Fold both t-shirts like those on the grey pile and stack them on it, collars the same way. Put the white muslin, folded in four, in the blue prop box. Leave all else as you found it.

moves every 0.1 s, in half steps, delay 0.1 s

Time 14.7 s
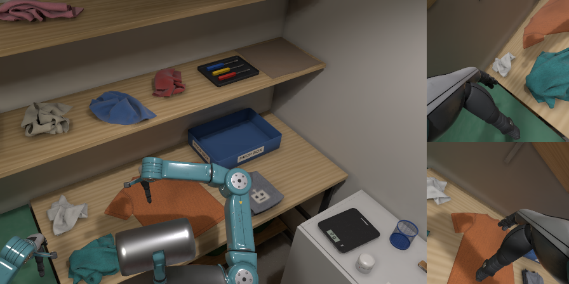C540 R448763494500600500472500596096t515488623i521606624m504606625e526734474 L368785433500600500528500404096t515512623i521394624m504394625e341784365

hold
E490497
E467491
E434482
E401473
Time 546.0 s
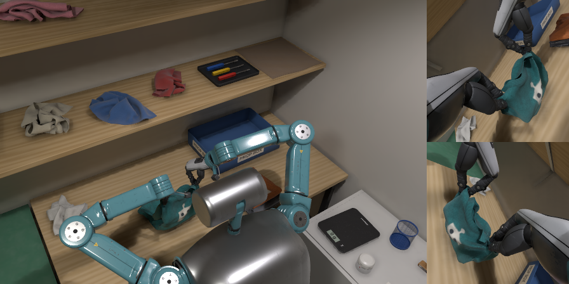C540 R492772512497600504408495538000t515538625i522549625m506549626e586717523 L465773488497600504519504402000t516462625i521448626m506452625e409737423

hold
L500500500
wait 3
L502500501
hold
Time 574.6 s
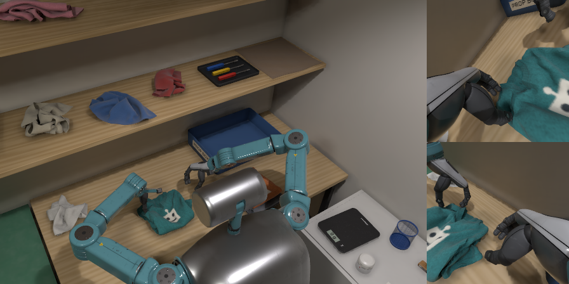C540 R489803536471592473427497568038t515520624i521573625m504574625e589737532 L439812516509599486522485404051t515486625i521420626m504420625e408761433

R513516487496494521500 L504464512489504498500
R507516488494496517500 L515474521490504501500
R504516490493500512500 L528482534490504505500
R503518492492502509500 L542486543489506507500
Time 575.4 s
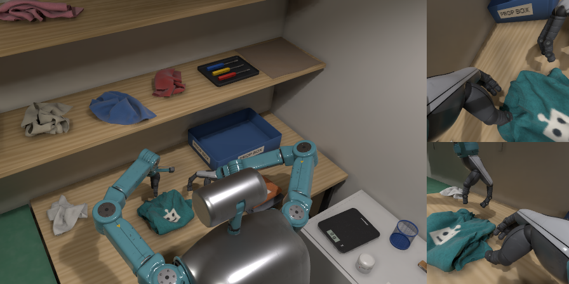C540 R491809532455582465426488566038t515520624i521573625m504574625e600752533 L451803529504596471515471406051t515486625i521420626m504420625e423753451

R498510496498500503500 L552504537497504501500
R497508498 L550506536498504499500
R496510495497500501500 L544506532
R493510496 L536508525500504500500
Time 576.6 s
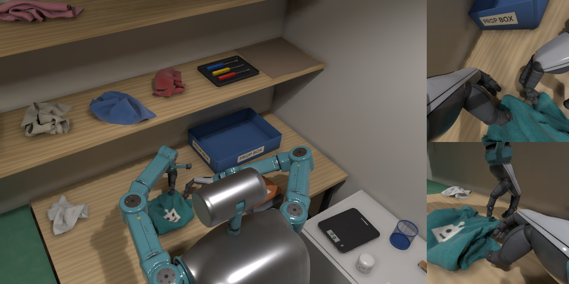C540 R488816529452580463427487567038t515520624i521573625m504574625e598760534 L467811540504594467511467406051t515486625i521420626m504420625e441759465

R500500500499500502500
hold
hold
R500500500
R498504499 L501504498
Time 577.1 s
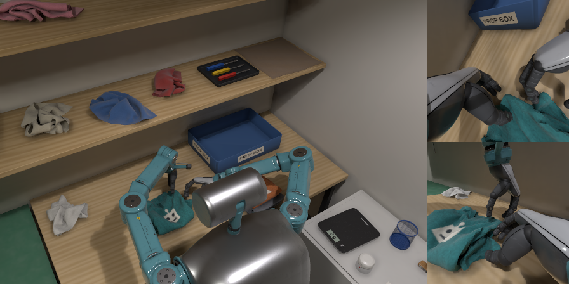C540 R488816529452579463427487567038t515520624i521573625m504574625e598761534 L466811540504594467511467406051t515486625i521420626m504420625e441759465

R498508496503498499500 L501508498
R496510495 L501508498502500501500
R495512497 L500508500e497496498
R495512497502498501500 L500508500
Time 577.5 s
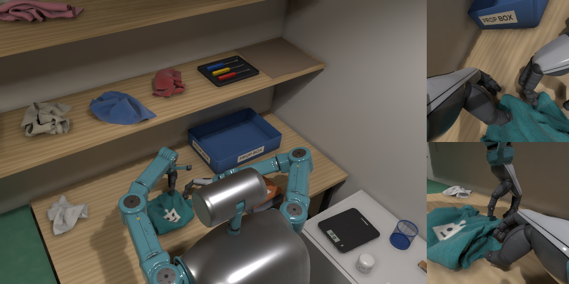C540 R487818528452580463426486566038t515520624i521573625m504574625e598762535 L467812540503595468511468406051t515486625i521420626m504420625e440759465

R495510497 L503508499501500498500
R495510497 L503508499
R495510497500498500500 L501508498
R495510497502498501500 L501508498
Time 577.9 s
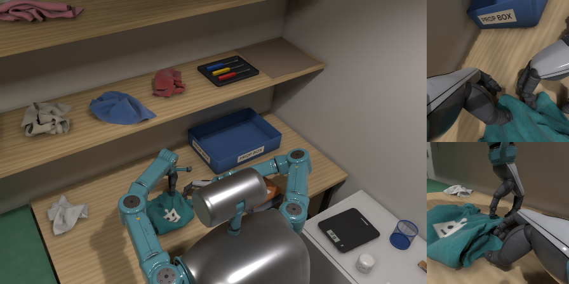C540 R486820527452580463425485565038t515520624i521573625m504574625e597764535 L467814540504595468511468406051t515486625i521420626m504420625e440759464

R497508498502498501500 L501506498
R498504499 L500504500
hold
hold
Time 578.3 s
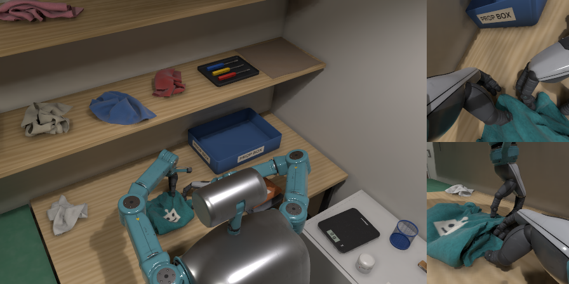C540 R485821527452580463425485564038t516520624i521573625m504574625e596766535 L467815539504595468511468406051t515486625i521420626m504420625e440760464

Rt499500501
Rt499504500i500495500m500495500 Lt500494500i500505500m500505500
L500502500
R500502500t499505500i500495500m500495500 Lt500495500i500506500m500505500
Rt499504500i500495500m500495500 L498504499t500496500i500506500m500505500
R502500501t499504500i500495500m500495500 L499504497t500496500i500506500m500505500
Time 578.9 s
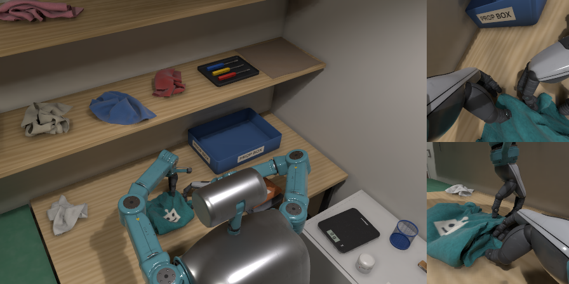C540 R485821527452580463425485564030t516524624i521569625m504569625e596766535 L467816539504595468510468406041t515481625i521425626m504425625e440760464

Rt499504500i500495500m500495500 L501504498t500496500i500506500m500505500
R502500501t499504500i500495500m500495500 L500504500t500495500i500507500m500505500
R502500501t500504500i500495500m500495500 L500504500t500495500i500507500m500505500
R502500501t500504500i500495500m500495500 L498504499t500495500i500507500m500505500
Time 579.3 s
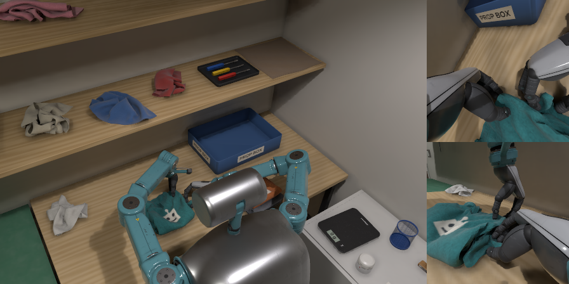C540 R486821527452580463425484564020t515528624i521562625m504563625e596766535 L467816539504595468510468406029t515477625i521433626m504431625e439761464

R502500501t500505500i500495500m500495500 L500504500t500495500i500507500m500505500
Rt500505500i500494500m500494500 L500504500t500495500i500507500m500505500
Rt500505500i500494500m500494500 L500504500t500495500i500507500m500505500
R502502501t500505500i500494500m500494500 Lt499494500i500507500m500505500
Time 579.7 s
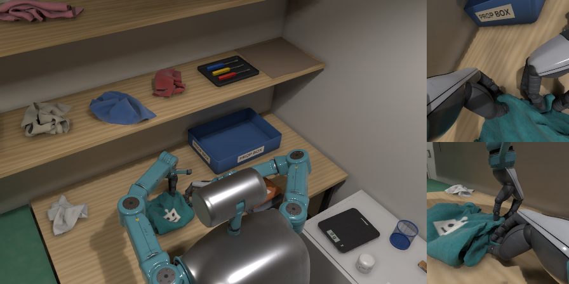C540 R486821527452580463425484564008t515534624i521556626m504558626e597765535 L467817539504595468510468406016t516471625i521442626m504438625e439761464

Rt500505500i500494499m500494499 Lt499494500i500508499m500505500
Rt500505500i500494498m500493499 Lt500494500i500508498m500505500
Rt500506499m500493499 Lt500494500m500505500
Rt500507499 L500500500t500493499m500505500
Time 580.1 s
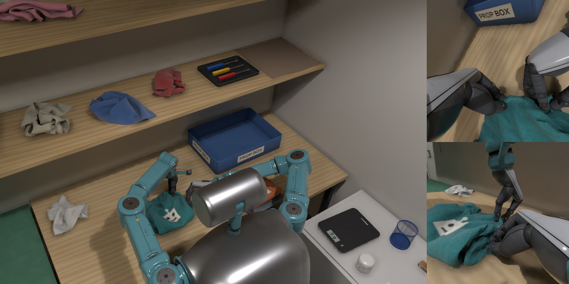C540 R486820528452580463425484564000t515537625i522551626m504552626e597765535 L467818539504595468510468406003t515465625i521450626m504444626e439761464

Rt501515495i498491497m500495497 Lt500491499m500506500
Rt503528488i497482492m501491494 Lt500496499i500502500m500506500
Rt505538480i497475487m501487492 Lt501490497i499506498m500502499
Ri497475487 Lt502476491i498515494m501506496
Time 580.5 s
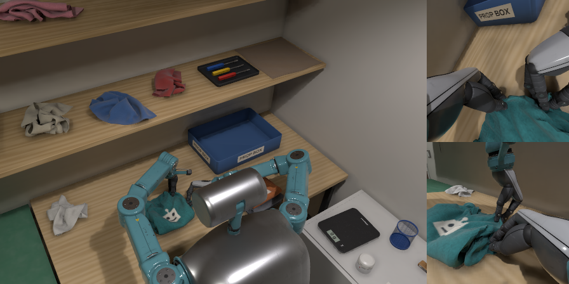C540 R486820528452580463425484564000t515539625i521550626m504551626e597765535 L467818539504595468510468406000t515463626i521449626m504450626e439761464

Lt504464484i497522489m501510494
Lt505460480i497526487m501511493
Lm500511493
hold
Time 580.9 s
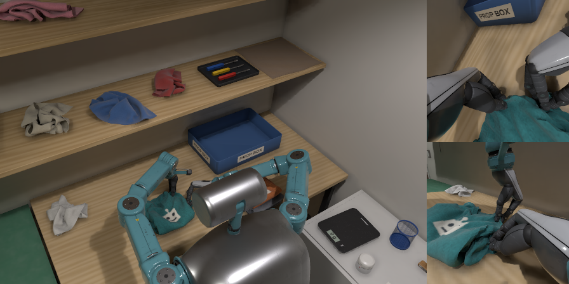C540 R486821528452580463425484564000t515539625i521550626m505551626e597765535 L467818539504595468510468406000t515463626i521450626m507450626e439761464

hold
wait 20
R500498500 L500492500499500502500
R502494501e497486501 L501484498
R502490501 L501476498
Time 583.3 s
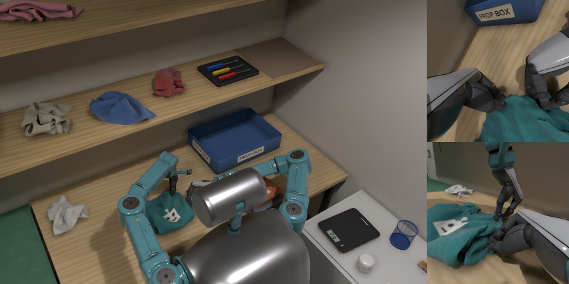C540 R486820528452580463425484564000t515539625i521550626m505551626e597765535 L467817539503595468511468406000t515463626i521450625m508450625e439761464

R499488502t504530486i497480490m500489494 L498474496
R499488502t503523491i498485493m500492496 L499472494
R498488503t502519493i498487495m501493497 L499472494
R499488502 L500470493503500502500
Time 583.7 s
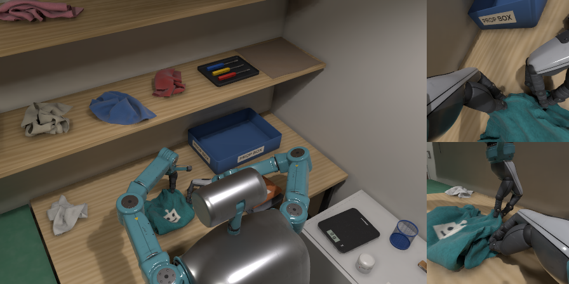C540 R486818528452580463425484564000t514539625i522550626m503550626e597762535 L467811538503595468511468406000t515463626i521450625m508450625e439758464

R499490502 L499470490504500505500
R499490502 L499470487504500505500
R497492501 L498472485504500505500
R496492500 L496474483504502505500
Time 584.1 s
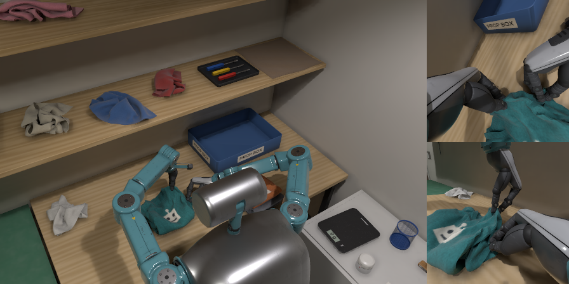C540 R486816529452580463425484564000t514539625i521550626m504550626e596760535 L467804536500596471512471405000t515463626i521450625m508450625e436754462

R496492500 L497474482504502505500e486476489
R496494500 L499476483502500504500
R496496500 L499478483502500504500
R496496500 L499480483503500502500
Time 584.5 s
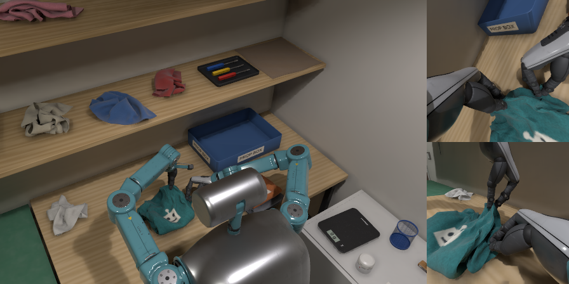C540 R485814528452580463425485564000t514539625i521550626m504550626e596759535 L466799532497596473512474404000t515463626i521450625m508450625e433750459

R496496500 L497482486503500502500
L498490492
hold
hold
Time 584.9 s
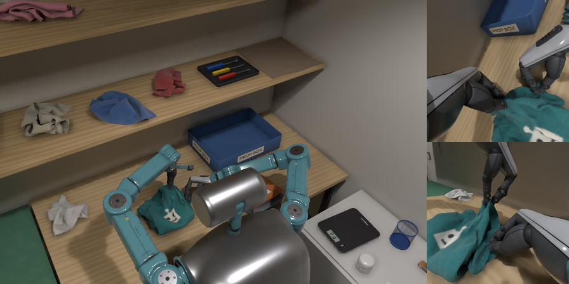C540 R484814528452580463425484564000t514539625i521550626m504550626e595758535 L465796530495597475512476404000t515463626i521450625m508450625e430748457

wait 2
R494500510497500501500 L500496496502502501500
R486496519494500501500 L498490492503502502500
R481494523495498504500 L496488491504500505500
R478494524495498504500 L497488489504500505500
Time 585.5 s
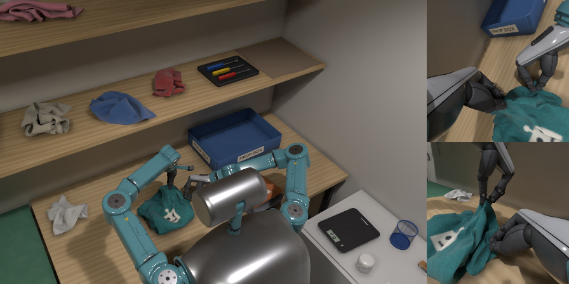C540 R483813530452579462425485564000t514539625i521550626m504550626e593757535 L465795529494597476512477403000t515463626i521450625m508450625e429747456

R476494523492500505500 L497488489504502505500
R475494517492500505500 L499486487504502505500
R473496509492500505500 L500488486505500503500
R473500502492500505500 L498488485505500503500
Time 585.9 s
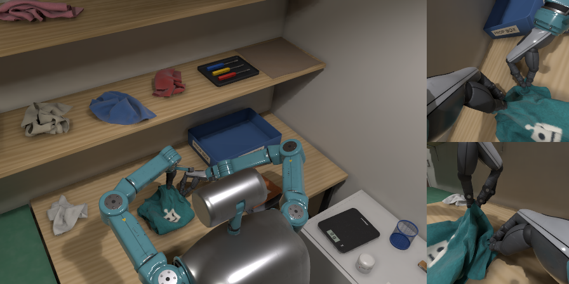C540 R478812535450575457425486564000t514539625i521550626m504550626e587753536 L465793527491597480512481403000t515463626i521450625m508449625e428745454

R470502495490500505500 L495488485504500505500
R466500490489500507500 L496488483504502505500
R465502488490500505500 L496490483505502503500
R464502487490500505500 L495492485505500503500
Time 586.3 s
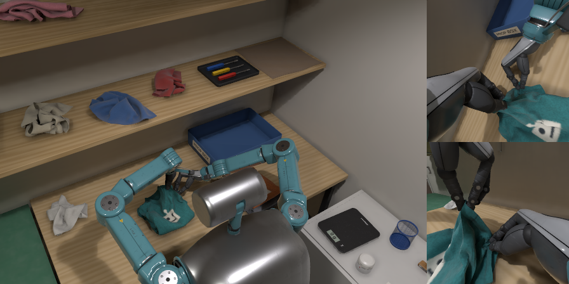C540 R471812534447570452425488565000t514539625i521550626m504550626e581753537 L464790523487598483512485402000t514463626i521450625m508449625e425743451

R465502488490498505500 L497494489
R470502488491498506500 L498496492
R473502483492498505500 L499498494500500500500
R477504481493498503500 L498498496
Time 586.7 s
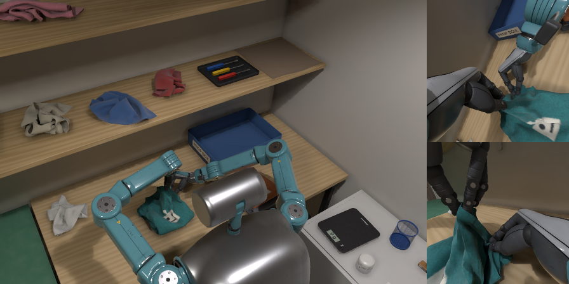C540 R464812530445564446425490565000t514539625i521550625m504550626e574756537 L463789521486598486512487402000t514463626i521450625m508449625e423743449

R479504477493498503500 L498498496
R483506478493500503500
R485506479495500504500
R487504483496498502500 L500500500
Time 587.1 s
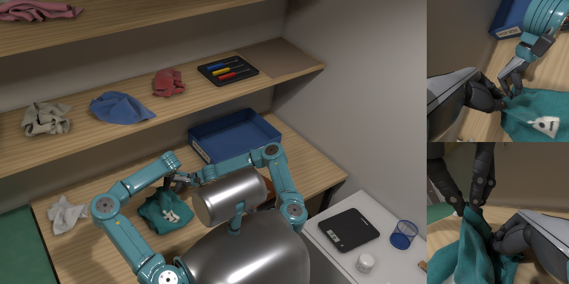C540 R459813525444560442424492565000t514539625i521550625m504550626e571760537 L463789520486598486512487402000t514463626i521450625m508449625e423742449

R493502489
hold
hold
L500500500
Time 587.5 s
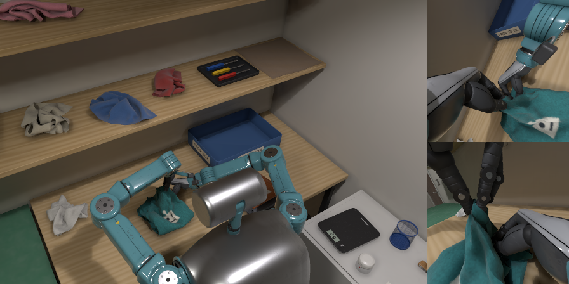C540 R457813523444558441424492564000t514539625i521550625m504550626e570763537 L463789520486598486512487402000t514463626i521450625m508449625e423742449

hold
hold
R497502498
R494504494
R493506493
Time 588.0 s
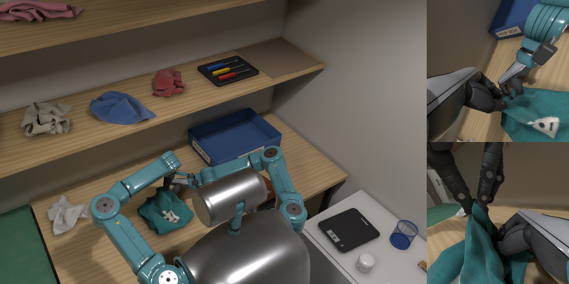C540 R457813523444558441424492564000t514539625i521550625m504550626e570764537 L463789520486598486512487402000t514463626i521450625m508449625e423742449

R494506491
R493504493
R493504493
R496504495
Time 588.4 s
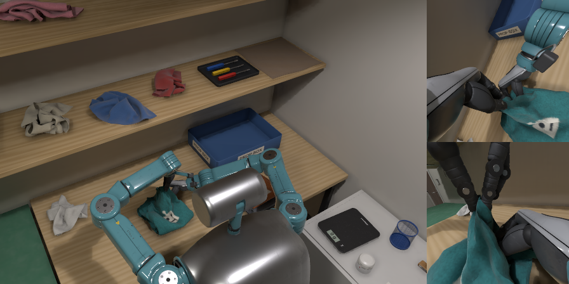C540 R456814521444558441424492564000t514539625i521550625m504550626e570767537 L463789520486598486512487402000t514463626i521450625m508449625e423743449

hold
hold
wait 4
Rt502513495i499493497m501498498
Rt501501498i500506500m500507499
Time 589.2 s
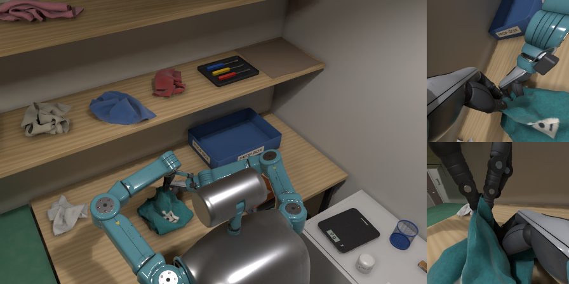C540 R455815520444558441424492564000t514539625i521550625m504550626e570768537 L463789520486598486512487402000t514463626i521450625m508449625e423743449

Rt501493499i500513501m500513500
Rt501491500i500513500m500512500
Ri500510499
Ri500503499m500502499
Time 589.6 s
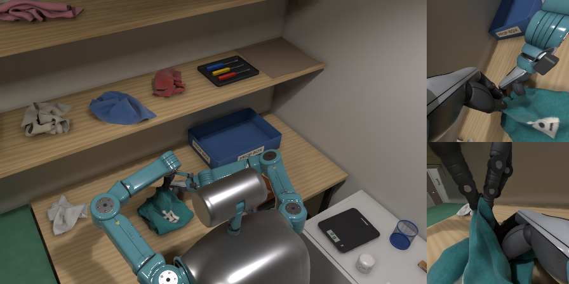C540 R455815521444558441424492564015t515532624i521562626m504563625e570768537 L463789520486598486512487402000t514463626i521450625m508449625e423743449

Rt500499500m500499500
Rm500499500
hold
R500498500499502502500
hold
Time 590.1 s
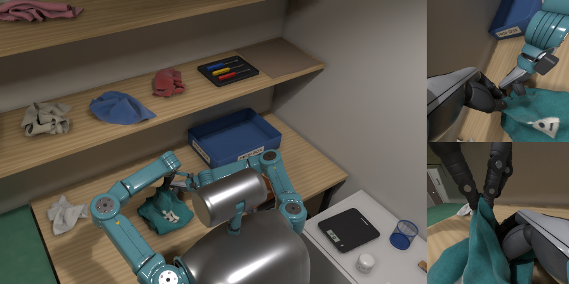C540 R455815520444558441424492564018t515530624i521563625m504563625e570768537 L463789520486598486512487402000t514463626i521450625m508449625e423742449

R500500500498500499500
hold
hold
hold
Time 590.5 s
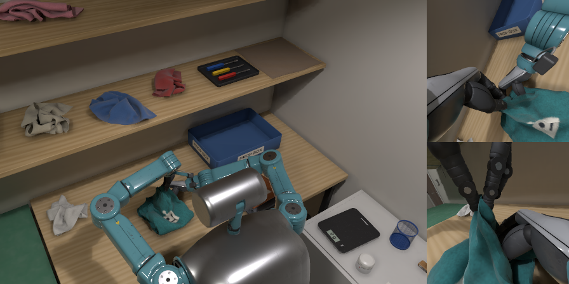C540 R455815520444558441424492564018t515530624i521563625m504563625e570769537 L463789520486598486512487402000t514463626i521450626m508449625e423742449

hold
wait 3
Re506516499
Re511530497
Re512540496
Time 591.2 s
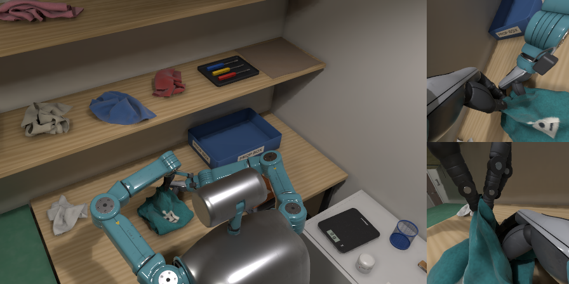C540 R455815520444558441424492565018t515530624i521563625m504563625e570770537 L463789520486598486512487402000t514463626i521450626m508449625e423742449

Re511546493
Re512552489
Re511556486
Re508558484
